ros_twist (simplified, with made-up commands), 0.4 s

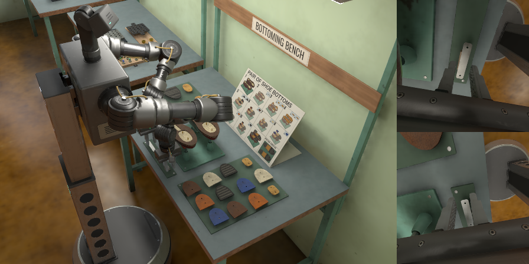R 266 -167 41, 5 0 -100, -100 -5 -5, 26. L 253 35 42, 0 0 -100, -100 -1 0, 26. Base. Camera -173 -1308 1315, 34 67 -66, 89 -46 0

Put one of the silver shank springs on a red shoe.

right_twist: {linear: {x: 0.000, y: 0.000, z: 0.000}, angular: {x: 0.00, y: 0.00, z: 0.00}}
right_gripper: {position: 0.026}
left_twist: {linear: {x: -0.003, y: -0.001, z: -0.034}, angular: {x: 0.00, y: 0.00, z: 0.00}}
left_gripper: {position: 0.026}
cmd_vel: {linear: {x: 0.000, y: 0.000}, angular: {z: 0.000}}
